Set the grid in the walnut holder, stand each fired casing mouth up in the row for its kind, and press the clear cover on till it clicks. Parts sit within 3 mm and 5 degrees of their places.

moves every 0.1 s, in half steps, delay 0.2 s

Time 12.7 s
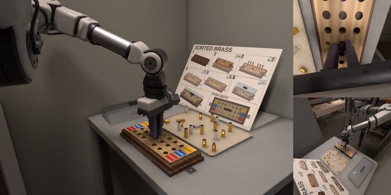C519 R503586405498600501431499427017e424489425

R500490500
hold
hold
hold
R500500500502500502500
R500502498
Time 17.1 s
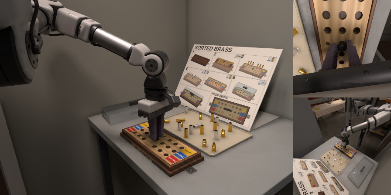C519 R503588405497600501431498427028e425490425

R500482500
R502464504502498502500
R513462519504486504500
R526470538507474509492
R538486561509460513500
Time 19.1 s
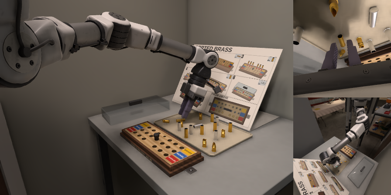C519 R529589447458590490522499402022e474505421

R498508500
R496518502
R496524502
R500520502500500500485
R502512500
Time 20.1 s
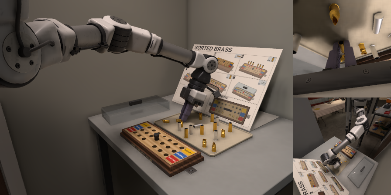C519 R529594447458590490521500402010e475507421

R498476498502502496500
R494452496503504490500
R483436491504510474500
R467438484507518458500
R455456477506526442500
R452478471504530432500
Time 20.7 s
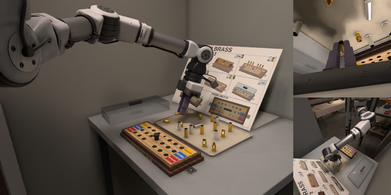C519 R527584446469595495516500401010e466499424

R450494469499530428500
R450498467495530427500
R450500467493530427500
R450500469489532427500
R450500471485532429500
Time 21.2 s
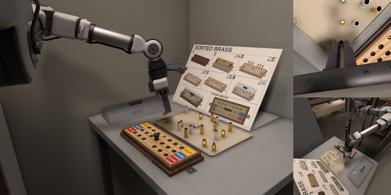C519 R514580438526596497490499401010e419493425

R452502471483530429500
R452506471479530430500
R454508473474530434500
R464514476477524446500
R475520482483518461500
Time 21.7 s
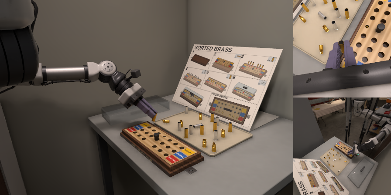C519 R502580430573562471464500407010e382529404

R487516489489510479500
R494508496
hold
hold
hold
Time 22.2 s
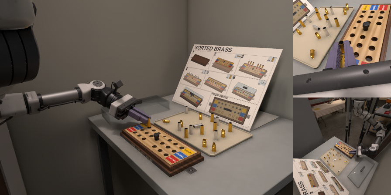C519 R497584427581540458454500411010e381551393

hold
R502502500
R502506500
R502510500
R500512500
R500512498
R500512498
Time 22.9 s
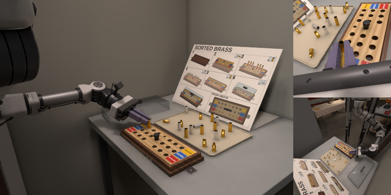C519 R497585427581540458454500411010e381551393

R500512500500500500510
R500508500500500500509
R500504500
hold
hold
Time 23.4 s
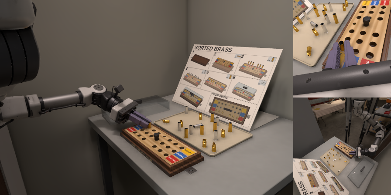C519 R497588427581540458454500411020e382553392

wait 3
R500478500
R502454500502502502500
R518444505505506508500
R538450508511510519503
R565470516518516531500
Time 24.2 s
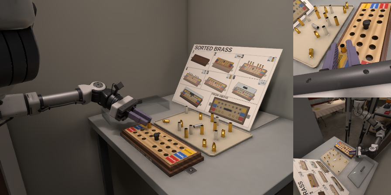C519 R497583427581541458454500411019e381550393

R585488522525520540500
R599498525529524542500
R599500525533524544500
R599500525535524542500
R598500527537524541500
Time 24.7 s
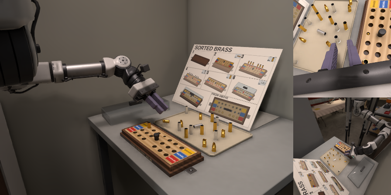C519 R517577432556571457439500421022e406524421

R600502527540524539500
R600500527544524539500
R598500527546524537500
R594502526544524533500
R579516521536520526500
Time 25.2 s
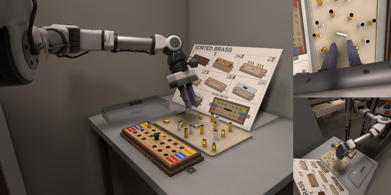C519 R539576438522594474425500434022e440507428

R557532516529514518500
R527544510517508509500
R508546507
R498532504
hold
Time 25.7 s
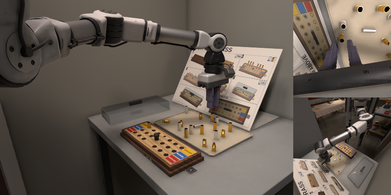C519 R557581443500600501415500447022e471503423

hold
hold
R498510500
R498520500
R498526500
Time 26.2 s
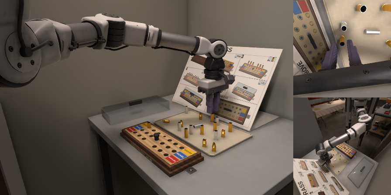C519 R557585443500600501415501447022e471505423

R500522500
R500514500
hold
hold
R500500500500500500484
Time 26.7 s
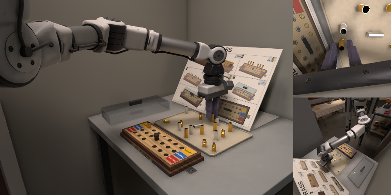C519 R557590443500600501415500447022e472507423

hold
hold
hold
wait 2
R500496500
R496478498
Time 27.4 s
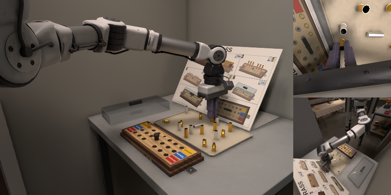C519 R557590443500600501415500447010e472507423

R486456495
R459448485
R430458473
R406476466
R396492461
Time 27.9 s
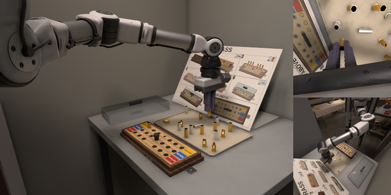C519 R549581440500600502415501447010e462500425

R392500459
R390502459
R390500459498498502500
R392500459
R396502461
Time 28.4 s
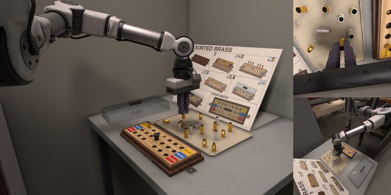C519 R523580430500600501415501447010e436493427

R402508464
R424516473
R451522483
R477518490
hold
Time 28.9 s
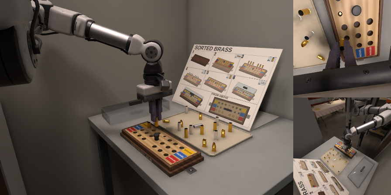C519 R502581422500600501416500446010e419489424

hold
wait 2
R502502500
R502504498
R502508498
R500512500
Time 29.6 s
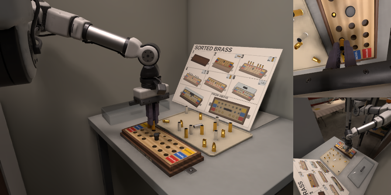C519 R501583422500600500416500446010e417490423

R500512500
R500512500
R500512500
R500512502500500500510
R500508502500500500509
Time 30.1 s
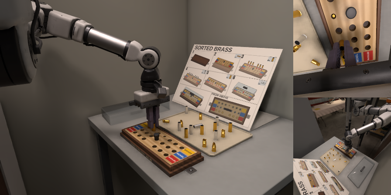C519 R501586421500600500416500446010e418491424

hold
hold
hold
hold
R502482498
R508466497
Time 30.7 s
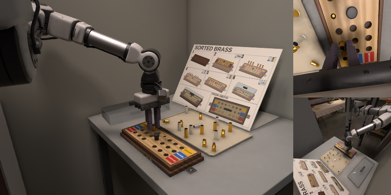C519 R501588422500600500416500446019e418492424

R531464492
R555476488500500500497
R581490483
R594498478
R592502476
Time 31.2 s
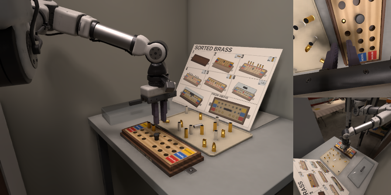C519 R511581419500600500416500446019e426490426

R577506481
R551514487
R524522494
R508516499
hold
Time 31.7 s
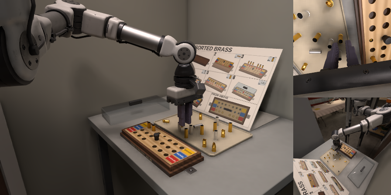C519 R527583415499600500416499446016e442493427

R500500500
hold
R500502500
R500510500
R498520502
R498524502
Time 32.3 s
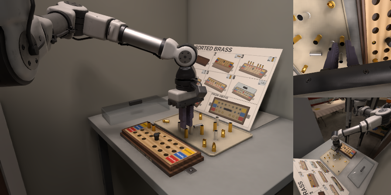C519 R528585415500600501416500446016e444495427

R500522500
R502514500
hold
hold
R500500500500502500490
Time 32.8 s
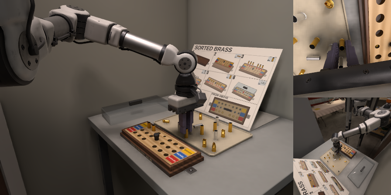C519 R528590415500600501416500446016e444497428

hold
R500500500500500500500
hold
hold
hold
R498496500
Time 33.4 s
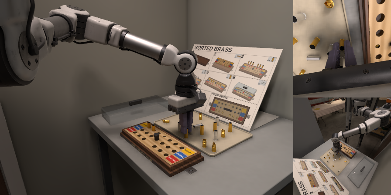C519 R528590415500600501415500447011e444497428

R494478500
R486460499
R462450502
R434458502
R414476502
R410496500
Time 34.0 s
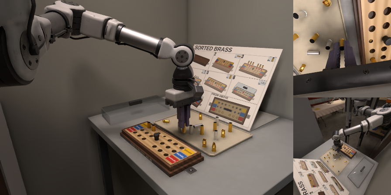C519 R524583415500600501415500447010e440493427

R428514501
R454522501
R478518501
hold
hold
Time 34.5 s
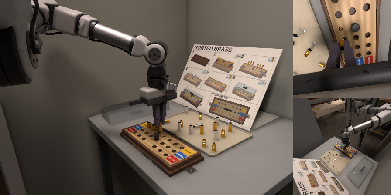C519 R505582416500600500415500447010e422489425

hold
R500500500
R500502500
R500504500
R500508500
R500512500
R500512500
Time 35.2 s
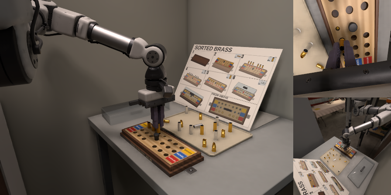C519 R505584416500600500415500447010e422490425

R500512500
R500512500
R500512500500500500510
R500508500500500500509
hold
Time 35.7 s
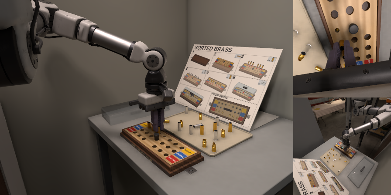C519 R505587416500600500415500447010e422491425

hold
hold
hold
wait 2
R502482500
R508466501
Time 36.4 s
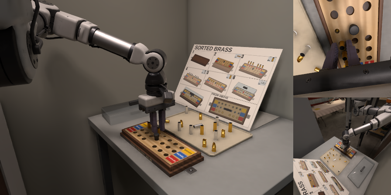C519 R505588416500600500415500447019e422492425

R530464502
R556476506500500500503
R580488507
R596496510
R602500509
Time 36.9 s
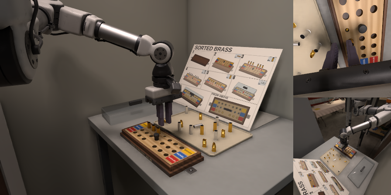C519 R515581417500600500415500447019e430490426

R602502509
R592504508
R578506509
R550514505
R524520502
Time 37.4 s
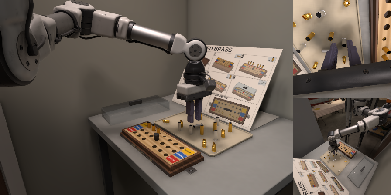C519 R538582419499600500415499447022e453495426

R508516501
hold
hold
hold
R500510502
R500520502
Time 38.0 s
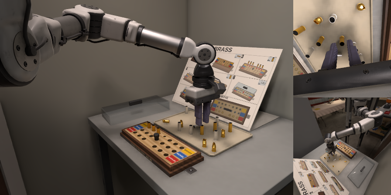C519 R542585419499600501415500447022e456498426

R500526500
R500522500
R500514500
hold
hold
